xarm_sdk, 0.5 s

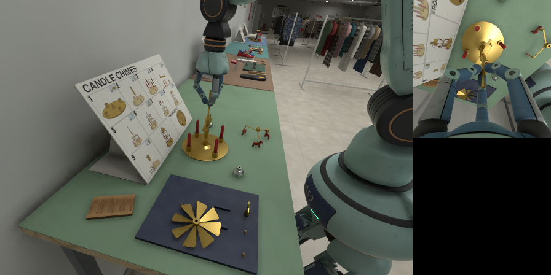R 408 -191 185, 1 -1 -100, -97 25 -1, 9, tips 0 -11 146, 12 6 146, -11 6 146. Base. Camera 440 390 423, -5 -84 -55, -100 1 8
arm.set_servo_cartesian([408.4, -191.3, 185.2, -179.3, -0.4, -104.8])
arm.set_gripper_position(52)
arm.move_thumb(0.0, -10.5, 146.1)
arm.move_index(11.8, 6.5, 146.3)
arm.move_middle(-11.4, 6.5, 145.9)
base.move(0.0, 0.0, 0.0)

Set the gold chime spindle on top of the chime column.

arm.set_servo_cartesian([407.5, -189.9, 184.9, -179.3, -0.4, -85.8])
arm.set_gripper_position(99)
arm.move_thumb(0.0, -15.4, 146.0)
arm.move_index(16.2, 9.0, 146.4)
arm.move_middle(-15.4, 9.1, 145.8)
base.move(-0.1, -0.1, 0.0)
